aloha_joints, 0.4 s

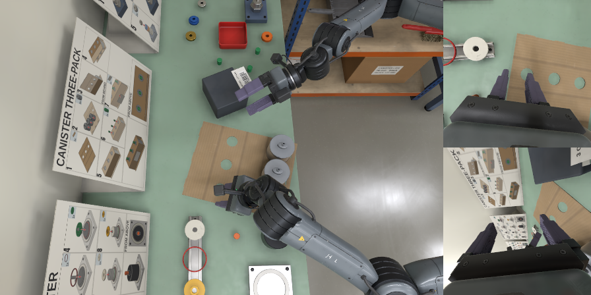R joints 61 41 -63 102 -25 -32 -3, 677 -73 169, 80 47 -36, -37 -7 -93, 92. L joints 68 23 -50 65 -76 -43 -79, 710 175 60, 48 -6 -87, -13 -99 0, 37. Torso joints 373. Base. Camera 720 333 954, 1 -32 -95, -99 -11 3
[1.185, 0.399, -0.877, 1.128, -1.320, -0.742, -1.371, 0.39, 1.067, 0.718, -1.092, 1.784, -0.444, -0.551, -0.048, 0.98, 0.373, 0.000, 0.000, 0.000]

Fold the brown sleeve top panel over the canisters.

[1.186, 0.399, -0.877, 1.128, -1.322, -0.742, -1.370, 0.39, 0.922, 0.649, -0.878, 1.777, -0.535, -0.586, 0.645, 0.98, 0.373, 0.000, 0.000, 0.000]
